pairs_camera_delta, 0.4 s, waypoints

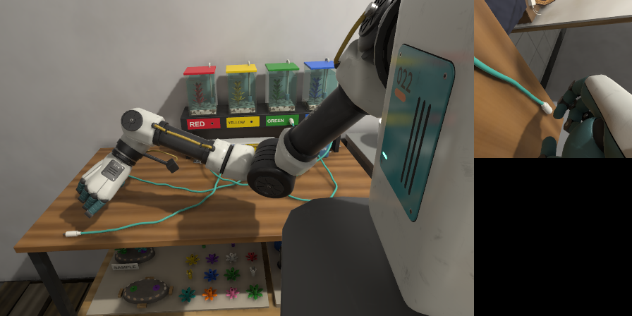R -338 117 691, -59 62 51, -18 51 -84, 13, tips 18 27 106, 18 67 108, 6 43 74, -10 40 66, -21 39 60. Base. Camera 466, -4 -88 -48

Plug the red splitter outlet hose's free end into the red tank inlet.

position x=-42 y=+33 z=-26 rotation rx=-2.4 ry=-14.3 rz=-5.2 grip=+1 thumb thumb_x=+0 thumb_y=+0 thumb_z=+0 index index_x=+0 index_y=+0 index_z=+0 middle middle_x=+0 middle_y=-1 middle_z=+0 little little_x=+0 little_y=+0 little_z=+0 | base forward=+0 left=+0 turn_left=+0.0
